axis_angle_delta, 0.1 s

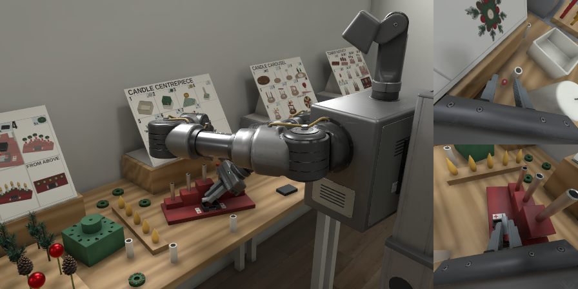R 465 238 836, 39 62 -68, 92 -28 28, 13. L 674 55 856, 40 -58 -71, -83 -56 0, 34. Base. Camera -416 854 1432, 75 -55 -36, -60 -80 -2

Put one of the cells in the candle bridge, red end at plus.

right position: 0.0 -0.1 -1.2; rotation: 0.76 -0.39 0.51 0.1; gripper: 0.0
left position: 0.0 0.0 0.0
base: 0.0 0.0 0.0
